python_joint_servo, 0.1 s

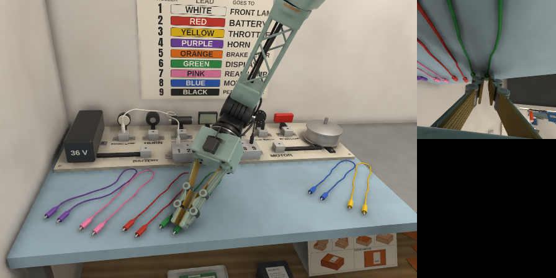R joints -41 67 93 67 61 23, 435 714 876, -64 51 -57, -63 -78 0, 11. Torso joints 252. Base. Camera -120 771 1414, 86 -17 -49, -16 -99 6
arm.servo_j([-0.717, 1.166, 1.615, 1.176, 1.061, 0.410])
arm.gripper.move(0.011)
torso.move(0.252)
base.move(0.000, 0.000, 0.000)

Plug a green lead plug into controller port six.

arm.servo_j([-0.730, 1.121, 1.637, 1.148, 1.026, 0.427])
arm.gripper.move(0.000)
